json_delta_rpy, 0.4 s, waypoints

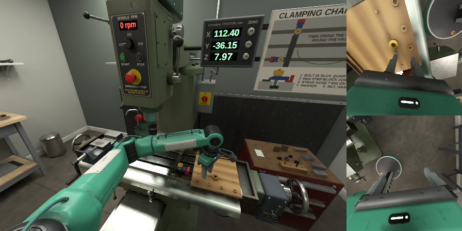R 393 -425 380, 0 0 -100, 0 -100 0, 110. L 592 146 55, 0 1 -100, -96 27 1, 39. Base. Head 32 24. Camera 134 47 552, 77 49 -41, 53 -85 0

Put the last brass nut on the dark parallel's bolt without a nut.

{"right": {"position": {"x": -0.3, "y": 0.2, "z": -0.1}}, "left": {"position": {"x": 27.6, "y": -37.0, "z": -1.6}, "rotation": {"roll": -0.3, "pitch": -0.4, "yaw": 0.0}}, "base": {"forward": 0.0, "left": 0.2, "turn_left": 0.0}}
